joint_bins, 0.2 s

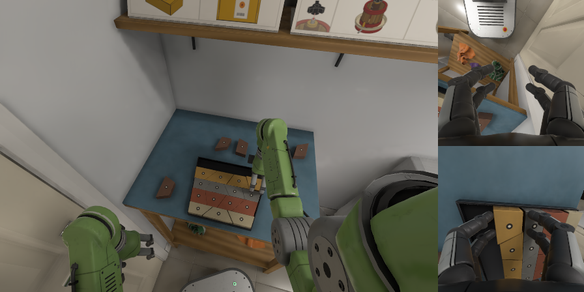R joints 14 -28 81 49 121 151 -45, 406 -263 38, -18 11 -98, -84 49 22, 57, tips 18 -37 146, 18 36 146, -18 37 147, -18 -37 147. L joints -2 -55 59 114 109 160 21, 275 191 70, 0 0 -100, 0 100 0, 58, tips 19 37 146, 18 -37 147, -18 -36 146, -18 37 147. Torso joints 790. Base. Camera 104 -21 730, 59 -17 -79, -28 -96 0

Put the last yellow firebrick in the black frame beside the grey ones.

127 123 129 132 128 128 129 116 128 128 128 128 128 128 128 128 128 128 128 128 128 128 128 128 128 128 128 118 128 128 128 128 128 128 128 128 128 128 128 128 128 128 128 128
